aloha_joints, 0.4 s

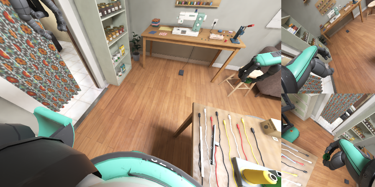R joints 95 49 -87 54 124 -88 -82, 559 -320 349, 2 -1 -100, 5 100 -1, 22, tips 16 26 124, 24 63 125, 6 63 125, -10 43 56, -22 42 51. L joints 114 107 -63 127 98 -89 22, 317 398 548, 14 0 -99, -99 0 -14, 40, tips 15 -19 125, 24 -74 126, 6 -74 125, -10 -40 66, -21 -40 59. Torso joints 332. Base. Head 20 48. Camera 92 26 644, 59 23 -77, 34 -94 -2
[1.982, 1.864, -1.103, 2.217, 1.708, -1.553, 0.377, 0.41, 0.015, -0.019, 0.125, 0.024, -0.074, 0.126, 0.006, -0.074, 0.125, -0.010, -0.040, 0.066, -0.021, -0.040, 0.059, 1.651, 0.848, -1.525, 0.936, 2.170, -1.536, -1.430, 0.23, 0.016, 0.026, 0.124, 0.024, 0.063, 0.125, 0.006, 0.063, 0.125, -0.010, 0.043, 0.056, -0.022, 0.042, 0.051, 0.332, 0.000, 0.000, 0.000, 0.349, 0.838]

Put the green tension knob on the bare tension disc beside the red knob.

[1.981, 1.862, -1.104, 2.216, 1.707, -1.553, 0.377, 0.42, 0.016, -0.019, 0.125, 0.024, -0.075, 0.126, 0.006, -0.074, 0.125, -0.010, -0.040, 0.066, -0.021, -0.040, 0.059, 1.651, 0.846, -1.525, 0.933, 2.170, -1.537, -1.430, 0.07, 0.015, 0.037, 0.121, 0.023, 0.059, 0.124, 0.005, 0.057, 0.122, -0.010, 0.043, 0.056, -0.021, 0.041, 0.051, 0.332, 0.013, 0.017, -0.084, 0.349, 0.838]
